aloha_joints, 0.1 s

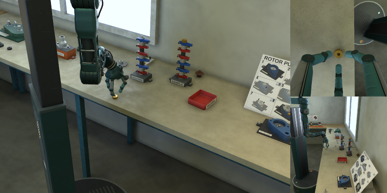R joints -62 -5 96 -38 -78 -107, 274 227 45, 0 0 -100, -99 13 0, 42, tips 0 -29 153, 25 15 152, -25 14 153. Torso joints 813. Base. Camera -299 -1302 1037, 38 76 -53, 90 -43 2
[-1.089, -0.088, 1.683, -0.665, -1.368, -1.861, 0.28, 0.000, -0.029, 0.153, 0.025, 0.015, 0.152, -0.025, 0.014, 0.153, 0.813, 0.000, 0.000, 0.000]

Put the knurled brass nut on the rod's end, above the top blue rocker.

[-1.089, -0.082, 1.617, -0.674, -1.320, -1.820, 0.28, 0.000, -0.028, 0.152, 0.024, 0.014, 0.152, -0.024, 0.014, 0.153, 0.813, 0.000, 0.000, 0.000]
